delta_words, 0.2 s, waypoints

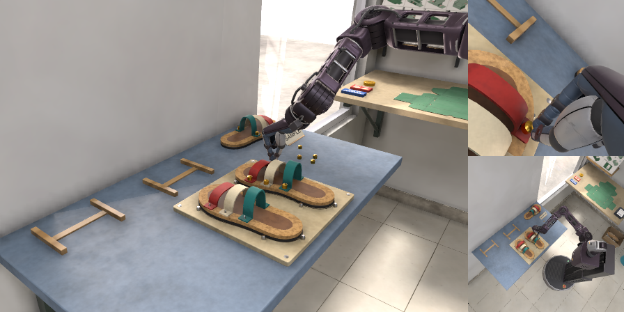R 108 460 941, 0 100 0, -80 -1 60, 0, tips 11 33 104, 15 41 105, 6 37 59, -8 34 52, -18 33 47. Base. Camera 513, 1 44 90, 100 -2 0

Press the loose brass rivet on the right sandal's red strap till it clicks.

R right 19 down 2 away 13 tipaway 0 open 11t502489500i498517501m500500503r500500501l500499502 B500500500
